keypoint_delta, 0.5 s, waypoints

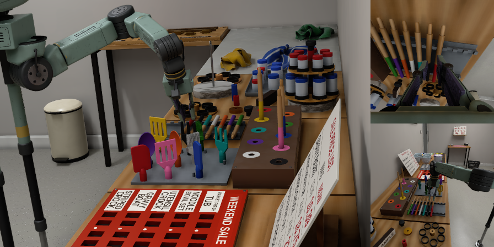R -42 580 1860, 15 95 29, -98 11 15, 20. Base. Camera 655, -3 31 95, 100 8 0

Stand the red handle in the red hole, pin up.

R498518509482504505482496511 B500500500
